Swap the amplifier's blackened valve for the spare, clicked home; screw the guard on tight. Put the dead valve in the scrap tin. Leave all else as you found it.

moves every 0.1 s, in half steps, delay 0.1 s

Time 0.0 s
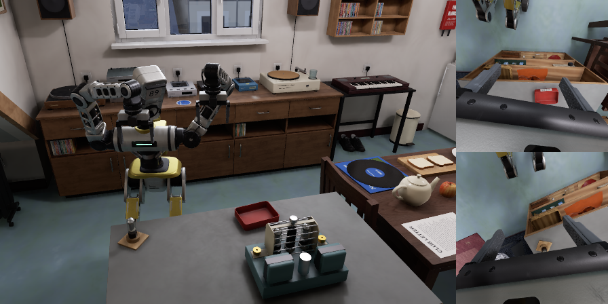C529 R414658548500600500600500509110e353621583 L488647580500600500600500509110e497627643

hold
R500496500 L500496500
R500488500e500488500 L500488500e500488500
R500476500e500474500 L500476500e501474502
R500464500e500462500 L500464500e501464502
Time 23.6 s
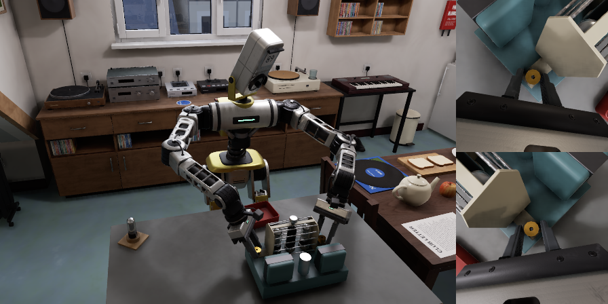C529 R532705451546587481463500407032e457649512 L586706467467587463425500566033e622661558

R499500498499568498500 L499500502500568500500
R499500498501542498500 L497500503500540500500
R500500500502506499468 L498500501500506500467
R501500502501468502500 L501500498500468500500
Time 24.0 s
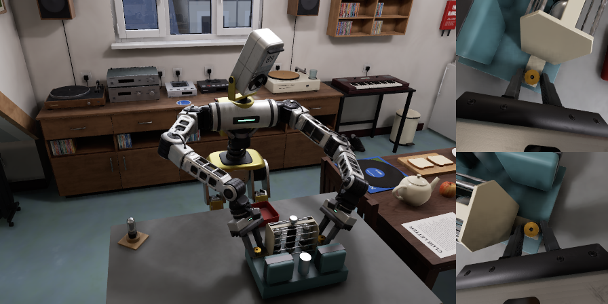C529 R532705451537586465431500427032e455642513 L586705467455587478455500589030e614660552

R501500502500440500500 L504500499499440498500
R500500500500428500500 L504500499499428498500
R501500502500430500500e529540498 L504500499500430500500
R500500500500436500500 L504500499500436500500
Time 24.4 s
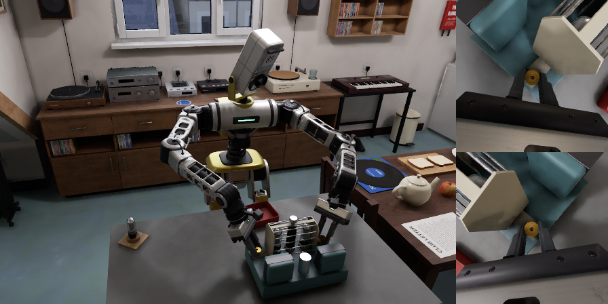C529 R532705451547587484469500405023e456647512 L586705467469587461422500562025e621661557

R500500500500440500500 L504500499500438500500e507504508
R500500500500448500500 L504500499498446501500e497520503
R498500501500470500500 L502500499498470501500
R499500498500498500510 L502500499500498500510
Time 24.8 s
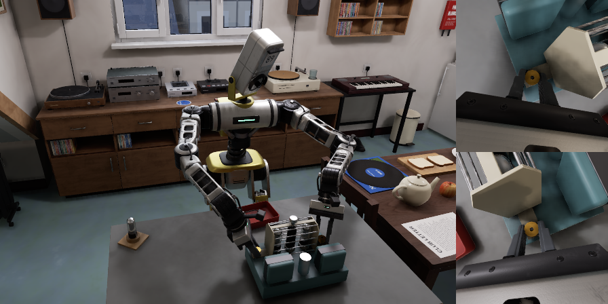C529 R532705451550586505509500400023e469652512 L586705467488587452403500525025e623662559

R499500498501530502509 L500500500500530500508
R499500498501552502500 L498500501500552500500
R500500500499560498500 L498500501500560500500
R499500498499564498500 L496500501500564500500
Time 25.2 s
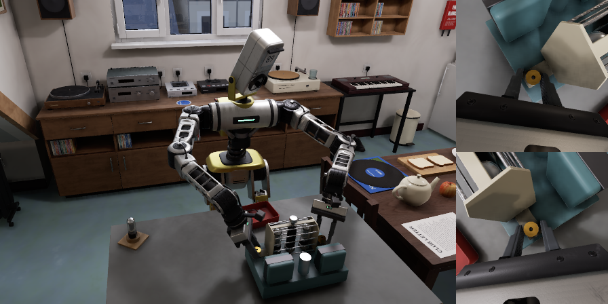C529 R532705451549587492484500401032e463651512 L587706467476587456413501549033e623663559

R499498498500570500500 L496500501500570500500
R499498498500576500500 L499500502500576500500
R500500500499562498500 L499498502500564500500
R500500500501532498500 L498498501500532500500
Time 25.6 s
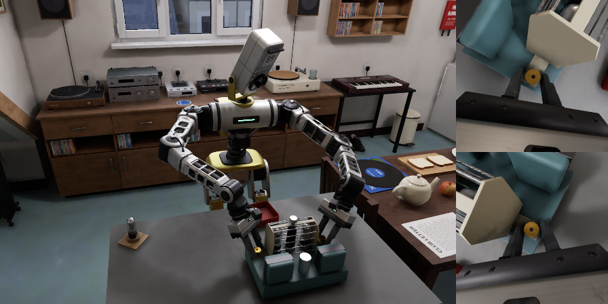C529 R532705451539587468437499422032e455645513 L586706467457587474449500586033e617661554

R500500500502496499468 L500500500500494500467
R500500500501458502500 L502502499500456500500
R501502502501432502500 L503502497499432498500
R501502502500426500500 L504502499499426498500
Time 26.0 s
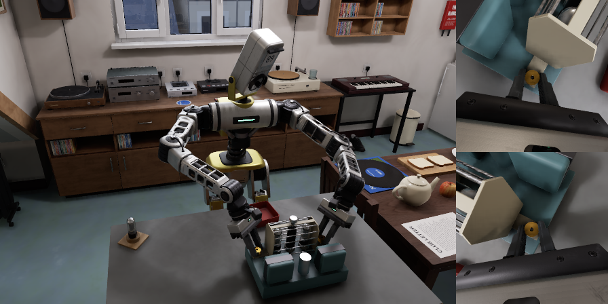C529 R532705451543587474448500415023e455645513 L586705467461587469438500578025e617661554

R501502502500432500500 L504502499498432501500
R498502501501438502500 L504502499500438500500e510510512
R498502501501440502500 L504502499500440500500e495528506
R498502501500456500500 L504502499500454500500
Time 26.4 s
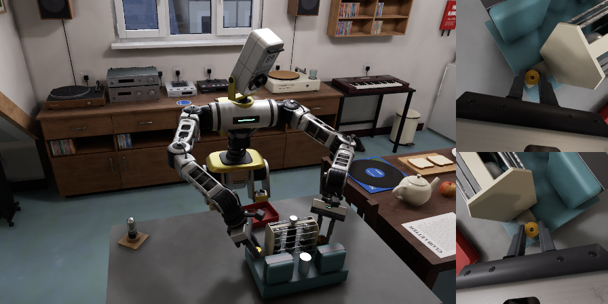C529 R532705451550587498496500400023e462651512 L586705467481587454408500538025e623662559

R498502501500480500510 L502502499500478500510
R498502499500510500509 L502502499500510500508
R499500496500540500500 L498502501500542500500
R499498498500558500500 L498498501500558500500
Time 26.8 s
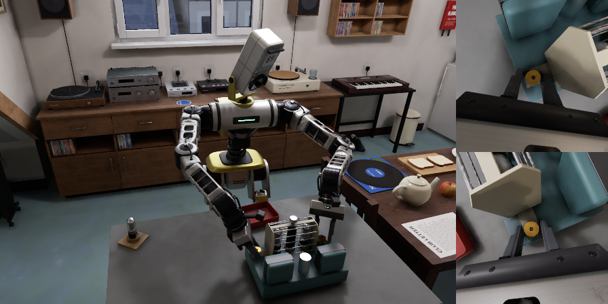C529 R532705451550587501502500400032e469652512 L587706467484587453405500532033e622665559

R502498499500562500500e444474502 L498498501500562500500
R502500499500564500500 L496500501500566500500
R499500498500570500500 L496500501500570500500
R498500499499574498500 L499498502500572500500
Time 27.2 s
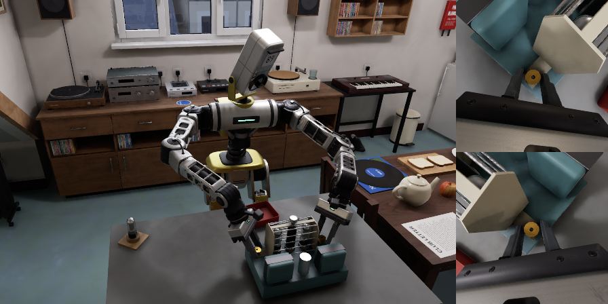C529 R532705451544587478456500410032e457647512 L586706467464587466431500572033e620664557

R499498498499554498500 L499500502500552500500
R500500500502522499468 L498500501500522500467
R500500500502482499500 L500500500499484498500
R500500500500448500500 L501500498499448498500
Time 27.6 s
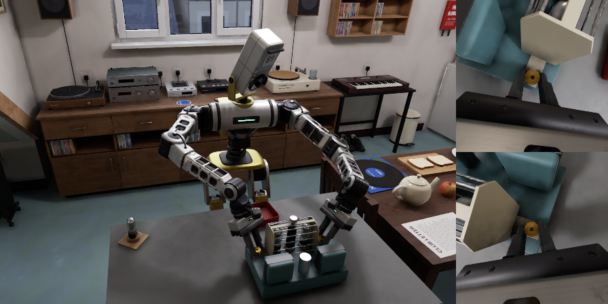C529 R532705451537587466432500426023e456642513 L586705467456587477454500589025e613661551

R501500502500430500500 L503500497500430500500
R501500502500428500500e522544498 L503500497498428501500
R500500500500434500500 L504500499498434501500e518514518
R500502500500440500500 L504500499500438500500e501524510
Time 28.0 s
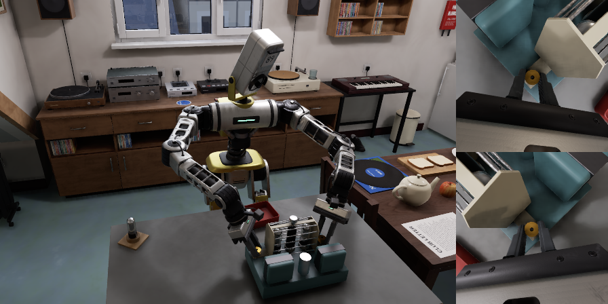C529 R532705451549587488476500403023e457649512 L586705467472587459417500556025e621664558

R498502501500442500500 L504500499500440500500e487536504
R498502501500460500500 L502500499500460500500
L502500499500484500500
hold
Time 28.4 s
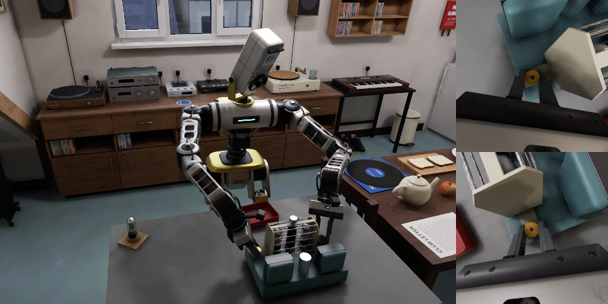C529 R532705451550586505511500401023e470652512 L586705467488587452403500524025e620670559

hold
R498502499501526502510 L500500500500526500510
R499502496501550502509 L500500500500552500508
R499500498500560500500 L498500501500560500500
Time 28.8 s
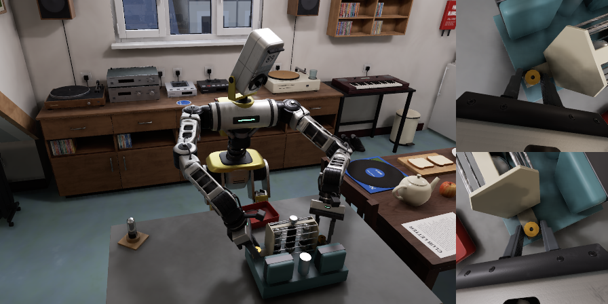C529 R532705451549587499498500400033e468652512 L587706467482587454407500536034e620669559

R502498499499564498500 L498500501500564500500
R500498500499570498500 L498500501500570500500
R499500498500574500500 L498498501500574500500
R499498498500566500500 L497500503500566500500
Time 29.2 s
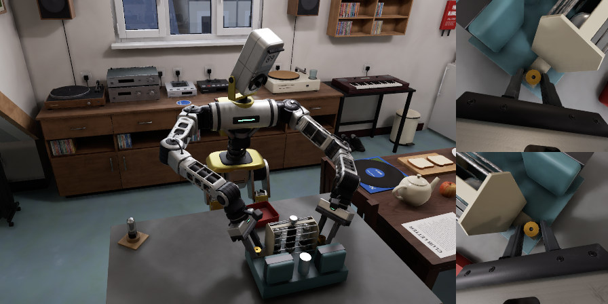C529 R532705451543587475450500413032e455648512 L586706467462587468436500576033e618667556

R500498500499538498500 L499500502498540501500
R500500500501504498468 L500500500500504500467
R500502500502464501500 L501500498499462498500
R500500500501436502500 L501500498499434498500
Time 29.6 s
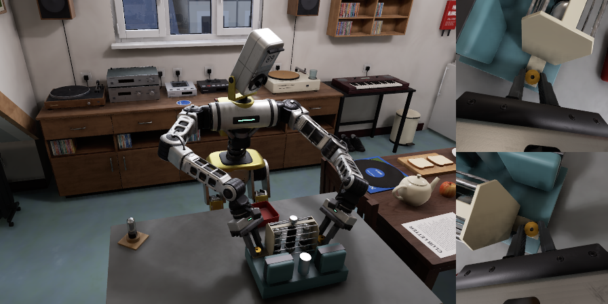C529 R532705451538586468436500424023e455644513 L586705467457587476450500587025e612664552

R501500502500426500500 L501500498500426500500
R501500502500430500500 L501500498498430501500e516532525
R500500500500436500500 L501500498498436501500e494546514
R498502501500440500500 L503500497500440500500e483540507
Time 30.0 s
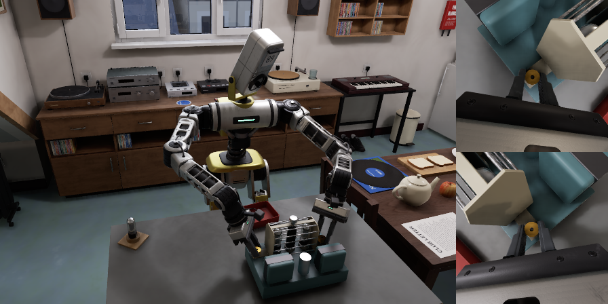C529 R532705451549587491483500402023e459650512 L586705467475587457413501550025e619669559

R498502501500452500500 L504500499500452500500
R498502501500476500500 L502500499500474500500
R498502499500506500510 L502500499500504500510
R499502496500536500509 L499500498500534500508
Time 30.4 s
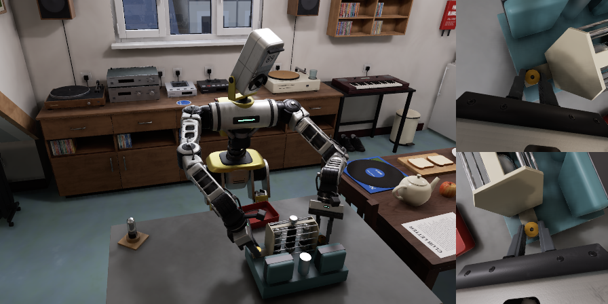C529 R532705451550587505510500400029e471652512 L587705467488587452403500525025e617674559

R501500498500554500500 L500500500500554500500
R502498499500560500500e440476503 L499500502500562500500
R500498500500564500500 L499500502500564500500e495474485
R499498498499570498500 L496500501500570500500
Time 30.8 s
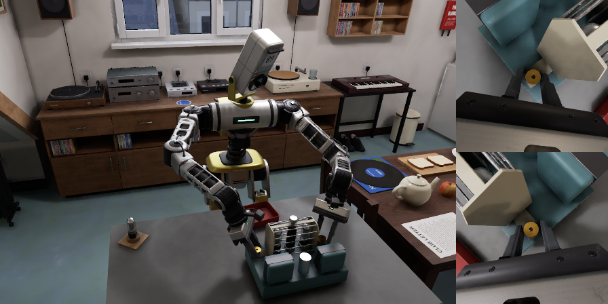C529 R532705451547587485470500405032e459649512 L586706467470587460421500561033e617672558

R499500498499574498500 L498500501500574500500
R500500500499558498500 L497500503501558502500
R500498500500528500500 L499498502500528500500
R500500500502490499468 L500500500499490498467
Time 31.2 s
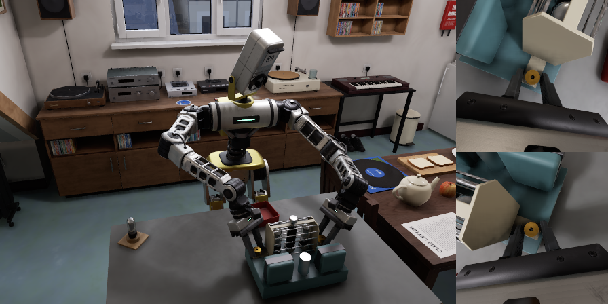C529 R532705451537586465431499427032e455642513 L586705467455587478455500589033e612665552

R501500502502454499500 L501500498499454498500
R501502502501434502500 L501502498500432500500
R499502502501428502500e518548499 L502502499500428500500e522538531
R499502502500432500500 L504502499500434500500e504542522
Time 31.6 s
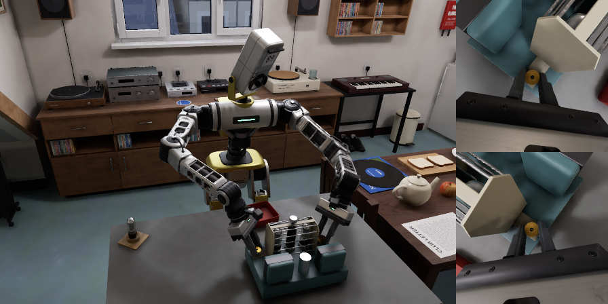C529 R532705451546587480461500408023e456646512 L586705467467587464427500568024e617668556

R498502501500438500500 L504502499500438500500
R498502501501440502500 L504502499500438500500
R498502501500456500500 L504502499500454500500
R498502501500480500510 L502502499500480500510
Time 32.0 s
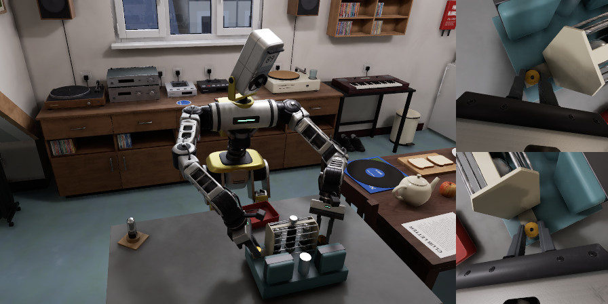C529 R532705451550587503506500400023e467652512 L586705467486587452404500528024e617674559

R498502499501512502509 L502502499500512500508
R499502496500542500500 L498500499500542500500
R499498498499556498500 L498498501500556500500
R500498500499560498500 L498498501500560500500
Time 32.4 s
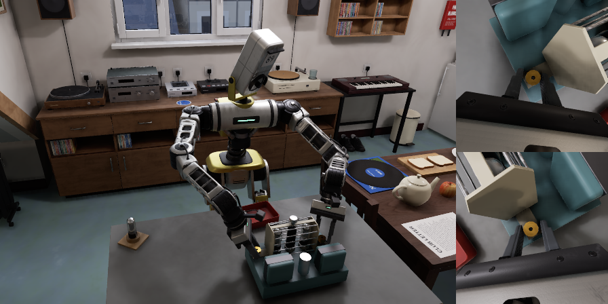C529 R532705451549587495491500400032e465652512 L587705466479587455410501543032e617674559

R501498498500566500500 L499500502500566500500e492472481
R499500498500574500500 L496500501500574500500
R499500498500576500500 L498500501500574500500
R499500498501552498500 L497500503501552502500
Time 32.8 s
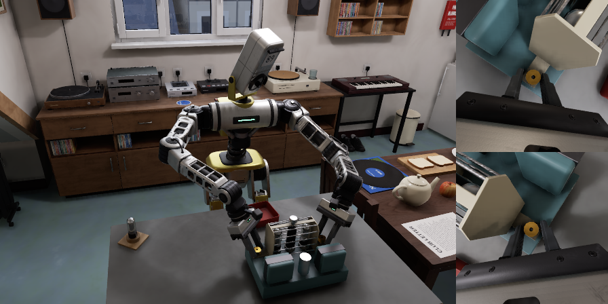C529 R532705451541587471443499418032e455647513 L586705467460587471442500582032e615668555

R500498500501518498468 L499500502500520500468
R499500502500478500500 L502500499499478498500
R501500502501444502500 L501500498499442498500
R500500500501428502500 L503500497498426501500
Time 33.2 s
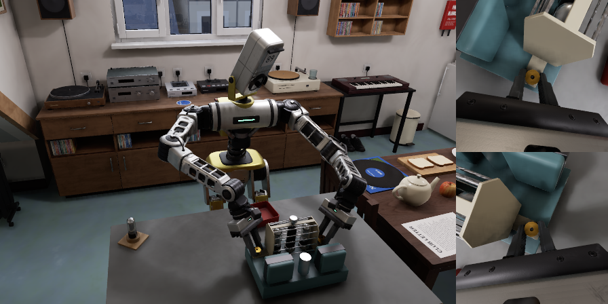C529 R532705451540587470441500419023e455645513 L586705467459587473444500583024e612666552

R501500502500428500500 L503500497498428501500e523530529
R500500500500434500500 L503500497500434500500
R500500500500438500500 L504500499500438500500
R498500501500444500500 L504500499498444501500
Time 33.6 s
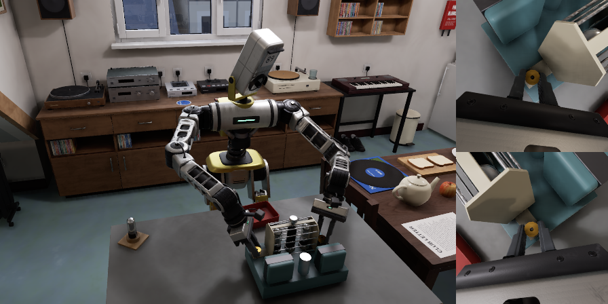C529 R532705451549587495489500401023e460651512 L586705467478587455410500544023e618672559

R498500501500466500500 L502500499500464500500
R498500501500492500510 L502500499500492500510
R499500498500524500509 L500500500500524500509
R501500496500550500500 L498500501500548500500
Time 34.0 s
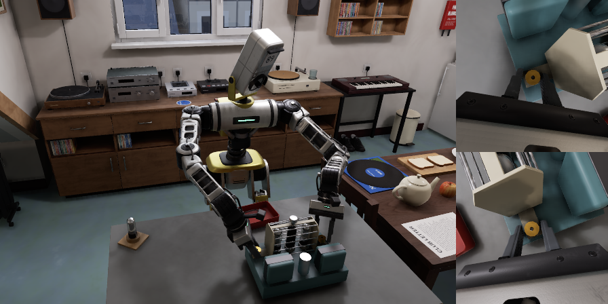C529 R532705451550587504507500400033e470652512 L587705467487587452404501528033e618673559

R499500498500560500500e432478503 L498500501500558500500
R500500500499562498500 L498500501500564500500
R500500500499566498500 L496500501500568500500
R499500498502572499500 L498498501500572500500
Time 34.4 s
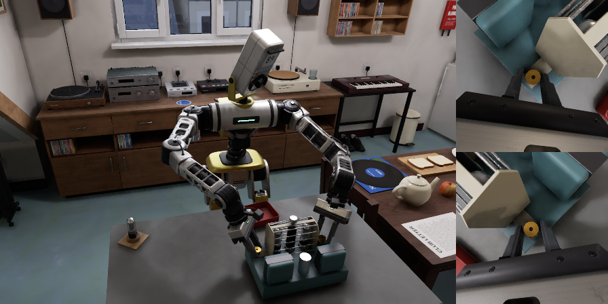C529 R532705451546587481463499407032e457648512 L586705467467587463425501567032e618671558

R499498498502568499500 L499498502500568500500
R500498500499542498500 L499500502500542500500
R500500500500508500468 L499502502500506500468
R500500500501468502500 L502500499500466500500
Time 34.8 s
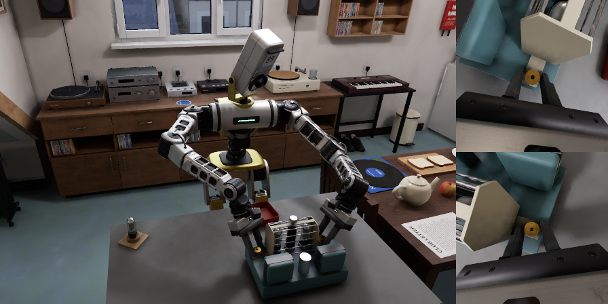C529 R532705451536586465431500428031e455642513 L586705467455587478456500590032e611665551

R500500500500438500500 L503500497500438500500
R501500502500428500500 L504500499500428500500e529532535
R501500502500430500500e529542498 L504500499500432500500e507540525
R500500500500436500500 L504500499500436500500
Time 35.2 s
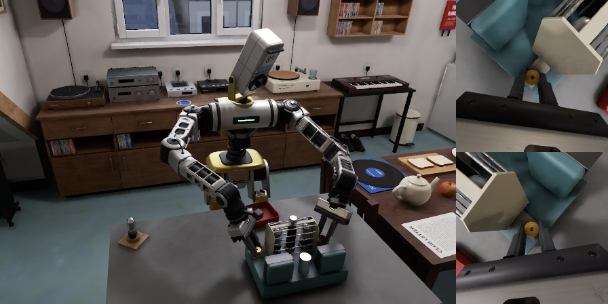C529 R532705451547587484468500405023e456647512 L586705467469587461422500562023e617670557

R500500500500440500500 L504500499500438500500
R498500501500448500500 L504500499500446500500
R498500501500470500500 L502500499500470500500
R500500500500498500510 L502500499500498500510
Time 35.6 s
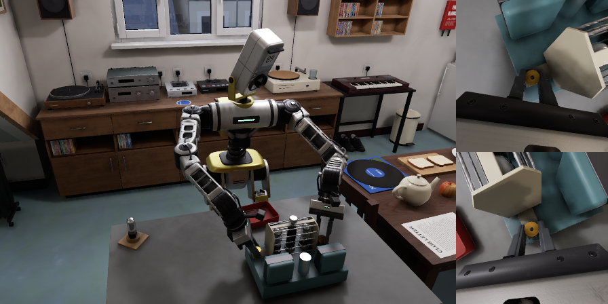C529 R532705451550587504509500400023e468652512 L586705467488587452403500525023e617675559

R499500498500530500500 L502500499500530500509
R499500498500552500500 L500500500500552500500
R499500498500560500500 L496500501500560500500
R502500499500564500500 L496500501500564500500
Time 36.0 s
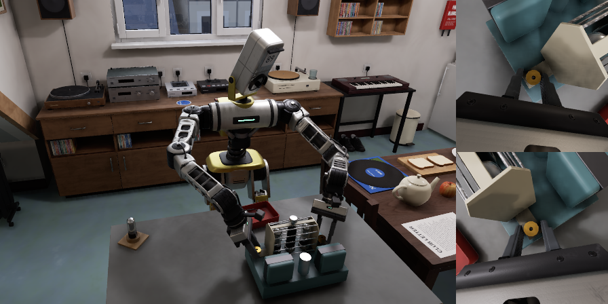C529 R532705451549587492484500401033e462651512 L587705467476587456413500549032e617674559

R499500498499570498500 L499500502500570500500
R499500498501574498500 L499498502500576500500
R499498498501562498500 L497500503500564500500
R500498500500534500500 L496500501500532500500
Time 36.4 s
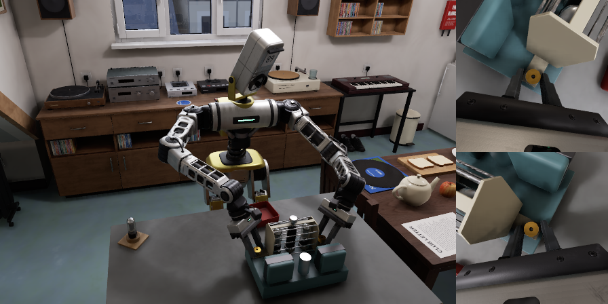C529 R532705451539586468437500422033e455646513 L586705467457587475449500586032e613668554

R500500500500496500467 L500500500500494500468
R501502502502456499500 L501500498500456500500
R499502502502432501500 L503502497499432498500
R499502502500426500500 L504502499499426498500
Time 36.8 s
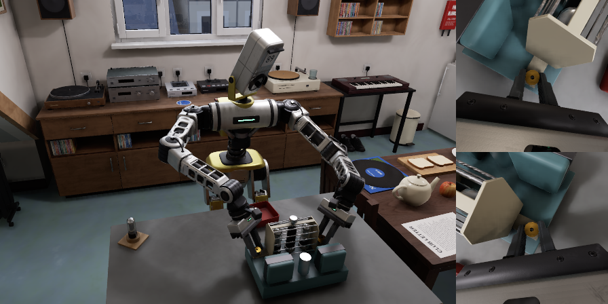C529 R532705451543587474448500415023e455646513 L586705467461587469438500578023e613668554

R499502502500432500500 L504502499500432500500
R498502501501438502500 L504502499500436500500
R498502501501440502500 L504502499500438500500e498516507
R498502501500456500500 L504502499500456500500
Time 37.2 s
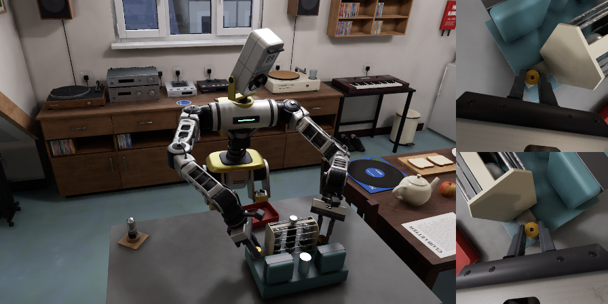C529 R532705451550587498496500400023e462652512 L586705467481587454407500538023e618672559

R498502501500480500510 L502502499500480500510
R498502499501512502509 L502502499500510500509
R499502496501540502500 L498500501500540500500e511486501
R501498498499556498500e429482500 L498498501498558501500
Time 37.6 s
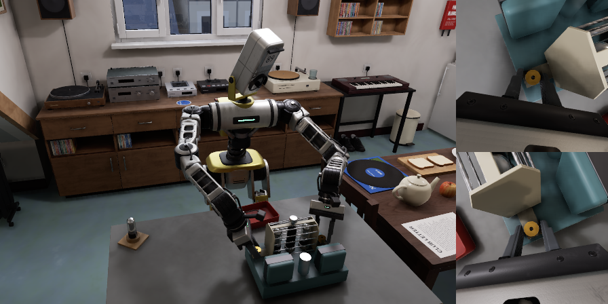C529 R532705451549587501502500400032e469652512 L587706467484587453405500532032e617674559

R500498500499562498500 L498498501498562501500
R500498500500566500500 L498500501500566500500
R499500498500570500500 L496500501502572499500
R499500498499572498500 L498498501500572500500
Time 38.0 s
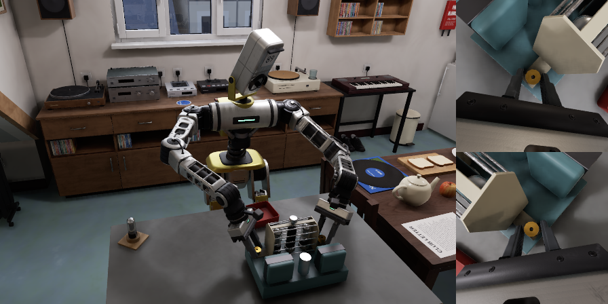C529 R532705451544587478456499410032e456647512 L586705467464587466431500572032e617670557

R499500498499552498500 L499498502498552501500
R500500500502522499468 L499500502498522501468
R500500500502484499500 L502500499500482500500
R502500501500450500500 L501500498502448499500
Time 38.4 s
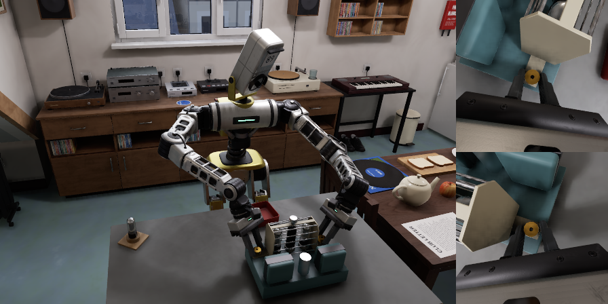C529 R532705451537587466433500426024e456642513 L586705467455586477454500589024e612665551

R500498500500430500500 L501500498499430498500e534534536
R501498502500428500500e522544498 L501500498500428500500e515542529
R501500502500434500500 L503500497500434500500e499538519
R500500500500438500500 L503500497500438500500
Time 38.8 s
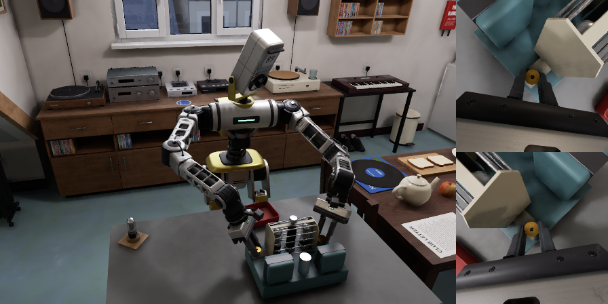C529 R532705451548587488476500403023e457649512 L586705467472587459417500556023e617672558

R500500500500442500500 L504500499500440500500
R498500501500460500500 L504500499500460500500
L502500499500484500500
hold
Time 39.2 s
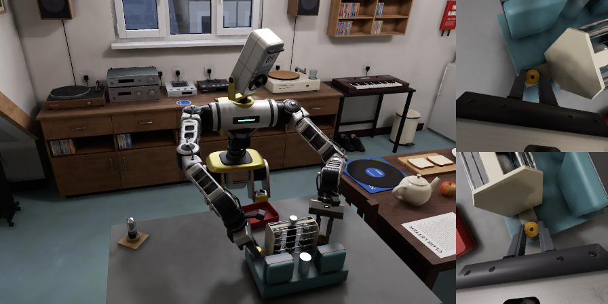C529 R532705451550587505511500401023e470652512 L586705467488587452403500525023e616675559

hold
R499500498500526500510 L499500498500526500510e513482502
R499500496500552500500 L499500498500552500509
R500500500500560500500 L500500500500560500500e508474493
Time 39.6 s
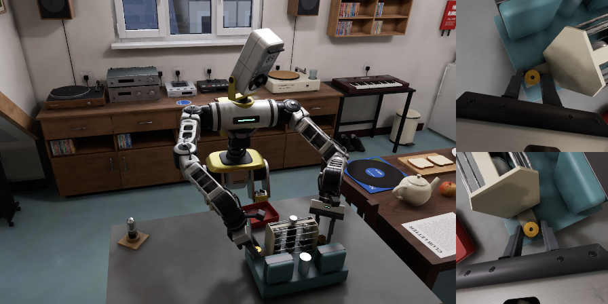C529 R532705451550587499498500400033e468652512 L587705466482587453407501536033e617674559

R500498500500562500500 L499500502500564500500
R499498498499568498500 L499500502500570500500
R499500498499574498500 L496500501500574500500
R500500500502568499500 L499500502500566500500
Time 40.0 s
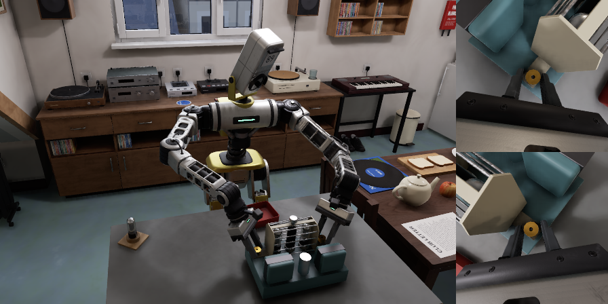C529 R532705451543587475450499413033e455648512 L586705467462587468436500577032e617669556

R500500500502540499500 L499498502500538500500
R500500500500504500467 L498500501500504500468
R500500500500464500500 L501500498500464500500
R500500500500436500500 L503502497500434500500
